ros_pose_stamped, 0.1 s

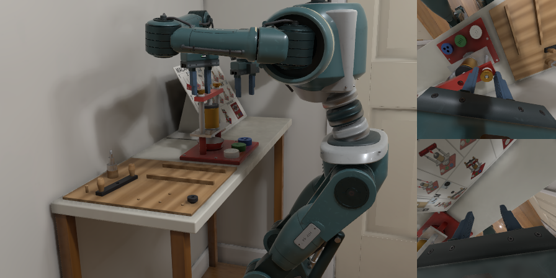R 348 -370 151, 0 0 -100, -48 -88 0, 59. L 378 2 220, 0 0 -100, 64 77 0, 35. Base. Camera -170 1353 455, 35 -90 -26, -93 -36 -3
right_pose: {position: {x: 0.3484, y: -0.3700, z: 0.1511}, orientation: {x: 0.969, y: -0.248, z: 0.002, w: 0.000}}
right_gripper: {position: 0.0591}
left_pose: {position: {x: 0.3785, y: 0.0018, z: 0.2198}, orientation: {x: -0.338, y: -0.941, z: 0.000, w: 0.003}}
left_gripper: {position: 0.0351}
base: {forward: 0.0000, left: 0.0000, turn_left: 0.000}

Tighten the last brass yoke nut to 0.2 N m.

right_pose: {position: {x: 0.3482, y: -0.3699, z: 0.1519}, orientation: {x: 0.969, y: -0.248, z: 0.002, w: 0.000}}
left_pose: {position: {x: 0.3785, y: 0.0018, z: 0.2211}, orientation: {x: -0.107, y: -0.994, z: 0.000, w: 0.003}}
base: {forward: 0.0000, left: 0.0001, turn_left: 0.000}
